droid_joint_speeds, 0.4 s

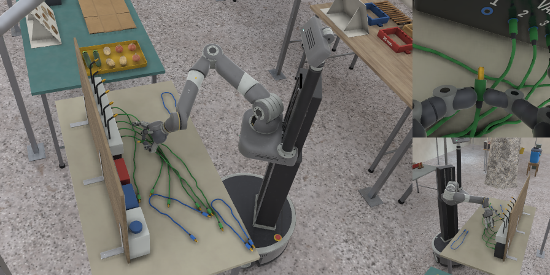R joints 39 75 75 124 77 -88 -5, 643 131 872, 65 -7 -76, 44 -78 45, 7, tips 0 -17 158, 30 94 177, 0 12 161, -30 103 174. Torso joints 742. Base. Camera 231 1498 2454, 5 -68 -73, -98 -17 9

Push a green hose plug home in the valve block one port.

[-0.55, -0.06, -0.31, -0.35, 0.10, -0.51, 0.15, 1.00, 0.000, -0.003, 0.002, 0.000, 0.000, 0.000, 0.000, 0.003, 0.002, 0.000, 0.000, 0.000, -0.002, 0.000, 0.000, 0.000]
